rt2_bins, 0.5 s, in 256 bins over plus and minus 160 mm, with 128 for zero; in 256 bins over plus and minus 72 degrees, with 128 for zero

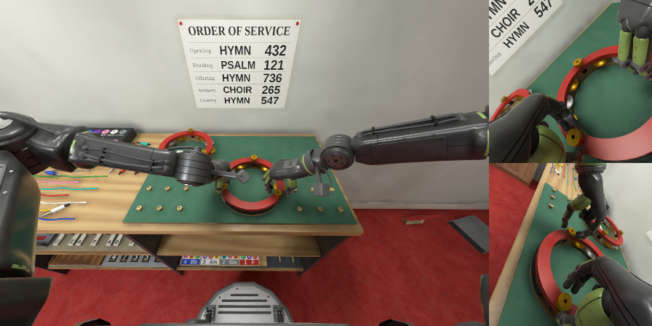R 408 -108 75, 1 1 -100, 38 92 1, 35, tips 14 22 124, 24 71 126, 7 72 125, -10 40 66, -22 39 59. L 427 71 73, -1 0 -100, -98 19 1, 33, tips 15 -23 124, 23 -71 125, 6 -71 125, -10 -40 66, -21 -39 59. Base. Head 0 46. Camera 103 1 518, 70 0 -72, 0 -100 0

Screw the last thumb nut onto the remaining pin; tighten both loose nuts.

0 128 127 128 127 127 179 163 128 128 128 128 128 128 128 128 128 128 128 128 128 128 128 128 127 128 128 128 179 167 128 128 128 128 128 128 128 128 128 128 128 128 128 128 128 128 128 128 128 128
